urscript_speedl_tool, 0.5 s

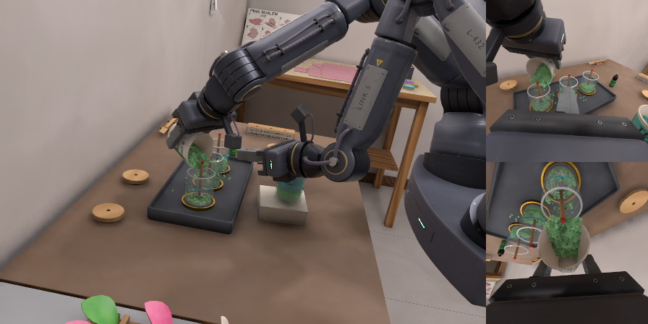R -82 331 867, -43 76 48, -75 0 -66, 51. L 45 337 842, -76 27 60, 62 1 78, 0. Base. Camera 462, 5 39 92, 99 -12 0

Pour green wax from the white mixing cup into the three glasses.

speedl(in_tool([0.001, 0.000, -0.006, 0.01, -0.05, 0.00]), a=5) # right
rq_move(148) # right
speedl(in_tool([0.000, -0.001, -0.002, 0.00, 0.00, 0.00]), a=5) # left
rq_move(255) # left
set_base([0.000, 0.000, 0.000])
